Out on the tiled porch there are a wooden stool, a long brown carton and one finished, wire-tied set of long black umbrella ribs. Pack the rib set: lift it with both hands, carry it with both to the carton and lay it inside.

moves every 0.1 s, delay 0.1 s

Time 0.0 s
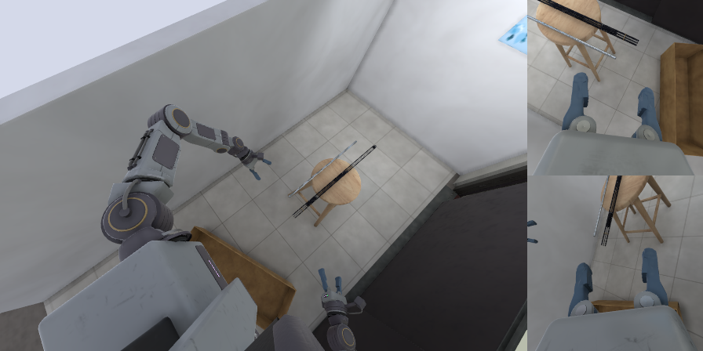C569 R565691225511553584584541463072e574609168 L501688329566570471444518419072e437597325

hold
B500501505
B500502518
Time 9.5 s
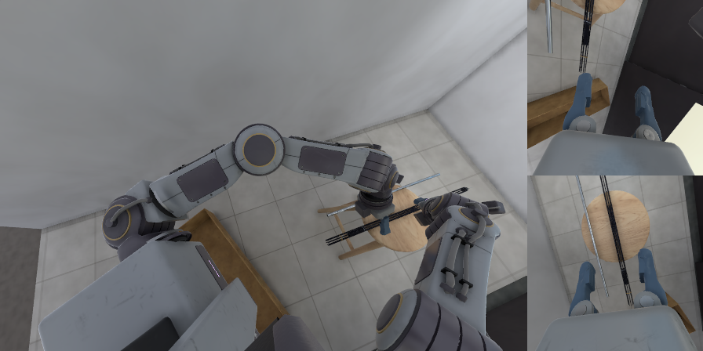C569 R618626272549586513534494406062e546560225 L579627266536583459529448420062e498570290

R500528500e500527500 L500527500e500527500
R500527500e500527500 L500527500e500527500
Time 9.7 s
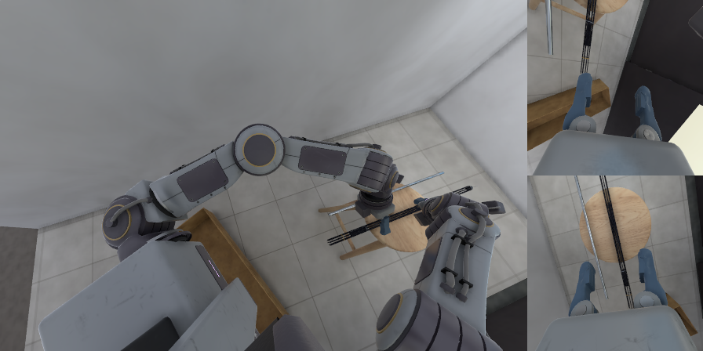C569 R618626272549586513534494406062e546560225 L579627266536583458529448420062e498570290

R500528500e500528500 L500528500e500527500
R500526500e500527500 L500527500e500527500
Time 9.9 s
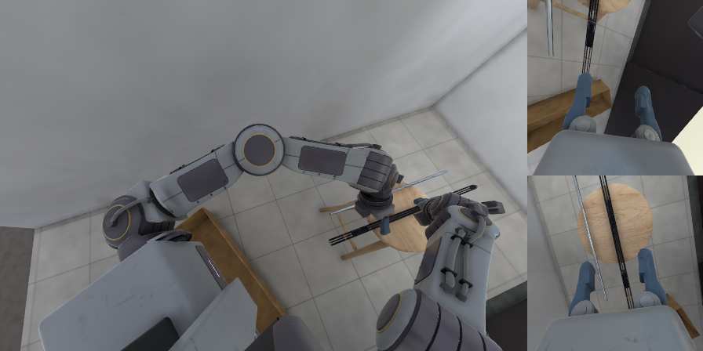C569 R618626272549586513534494406062e546560225 L579627266536583458529448420062e498570290

R500527500e500527500 L500527500e500527500
R500527500e500527500 L500527500e500527500
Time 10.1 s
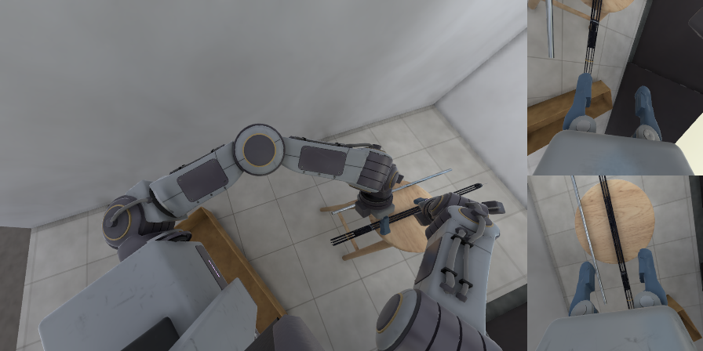C569 R618626272549586513534494406062e546560225 L579627266536583459529448420062e498570290

R500527500e500527500 L500527500e500527500
R500527500e500527500 L500527500e500527500
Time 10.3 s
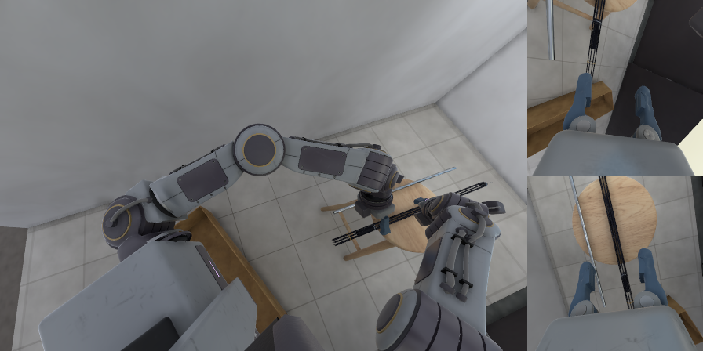C569 R618626272549586513534494406062e546560225 L579627266536583458529448420062e498570290

R500526500e500526500 L500526500e500526500
R500526500e500526500 L500526500e500526500
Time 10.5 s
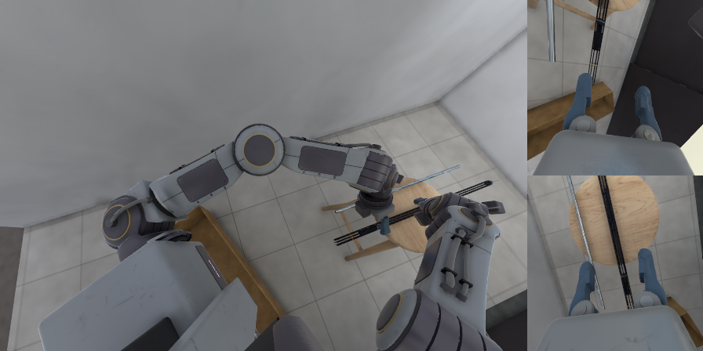C569 R618626272549586513534494406062e546560225 L579627266536583458529448420062e498570290

R500526500e500526500 L500526500e500527500
R500526500e500526500 L500526500e500527500
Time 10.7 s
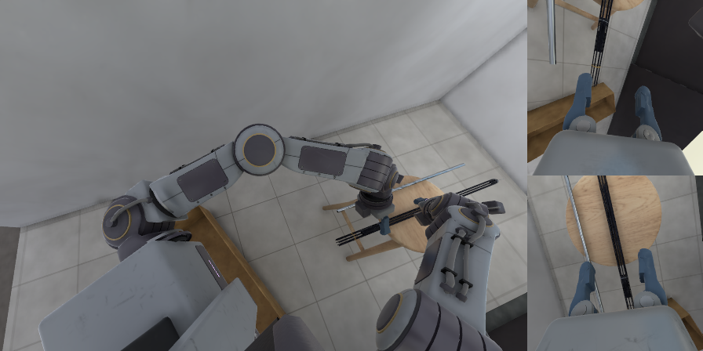C569 R618626272549586513534494406062e546560225 L579627266536583458529448420062e498570290

R500526500e500526500 L500526500e500526500
R500525500e500526500 L500525500e500525500
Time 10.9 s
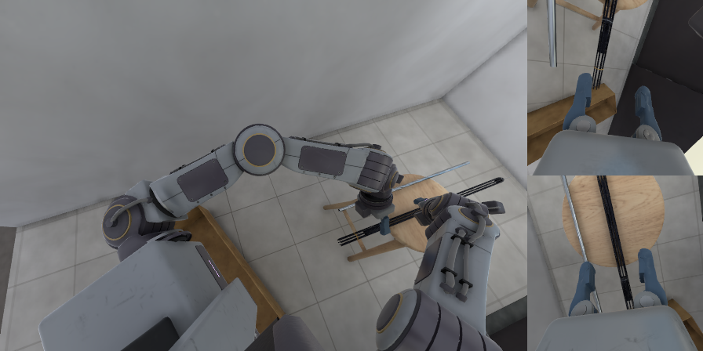C569 R618626272549586513534494406062e546560225 L579627266536583458529447420062e498570290

R500526500e500526500 L500526500e500526500
R500525500e500526499 L500525500e500525500
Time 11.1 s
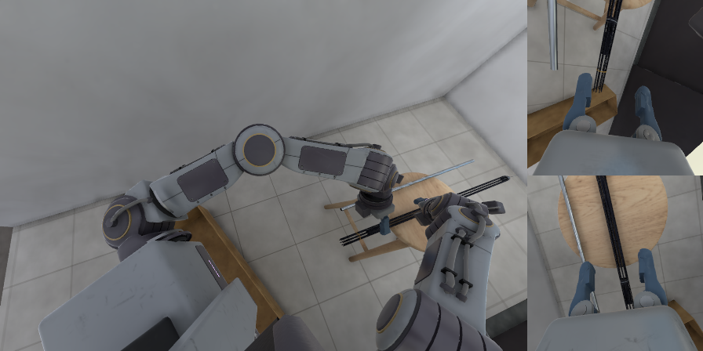C569 R618626272549586513534494406062e546560225 L579627266536583458529448420062e498570290

R500523500e500525499 L500523500e500525499
R500519500e499522499 L500519500e499521499
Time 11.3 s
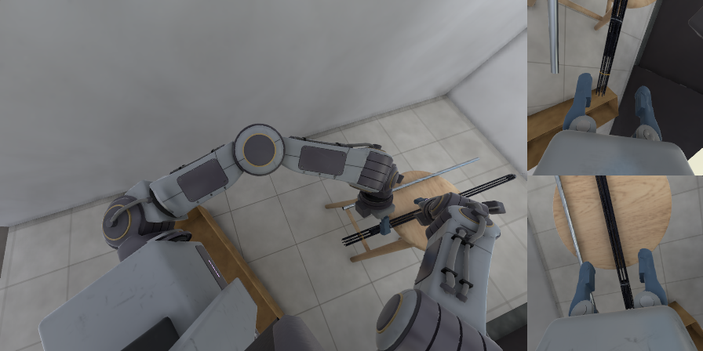C569 R618626272549586513534494406062e546560225 L579627266536583458529448420062e498570290

R500514500e499517499 L500514500e500517499
R500510500e500511500 L500510500
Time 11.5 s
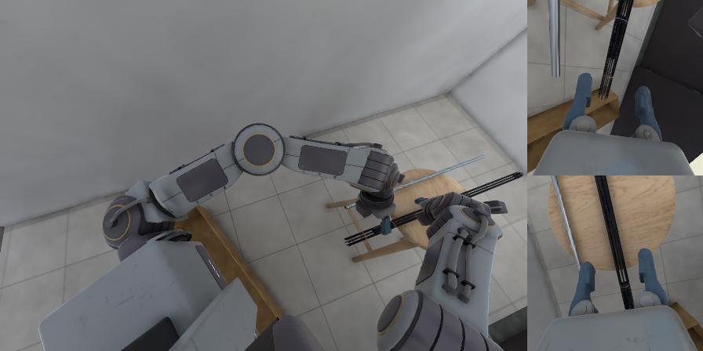C569 R618625272549586513534494406062e546559225 L579626266536583458529448420062e498569290

Re500506500
hold
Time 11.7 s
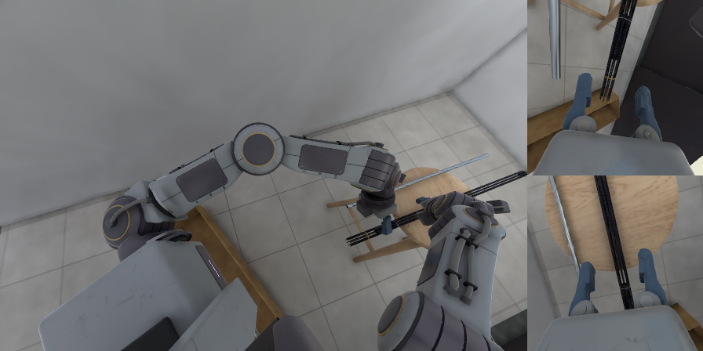C569 R618624272549586513534494406062e546559225 L579625266536583458529447420062e498569290

hold
hold
